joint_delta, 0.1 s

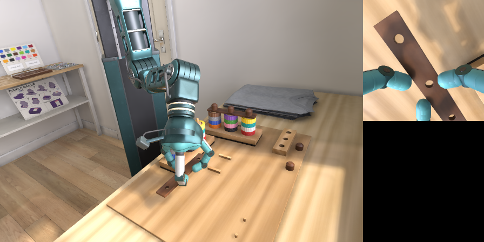R joints -13 6 101 -26 -75 -139, 466 42 64, 1 0 -100, -88 47 -1, 34, tips 0 -25 136, 24 14 137, -20 12 135. Torso joints 724. Base. Camera 893 -65 436, -87 22 -45, 29 95 -10

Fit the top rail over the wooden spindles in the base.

R457460616491417486485t500501499i493496496m504498498 B500500500
